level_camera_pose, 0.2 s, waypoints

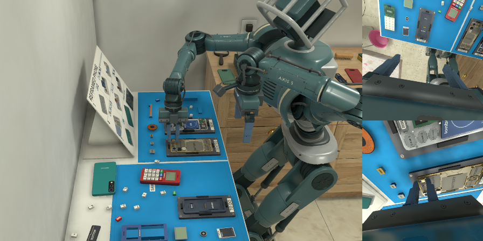R -2 1002 1315, 2 97 -25, 100 0 8, 19. L 197 712 1001, 0 100 0, -8 0 100, 110. Base. Camera 1032, 2 57 82, 100 -3 0
R500750579502597475600500508019 L549678500500600500492500600110 B500500500

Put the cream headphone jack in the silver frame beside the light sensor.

R500750579502597475600500508013
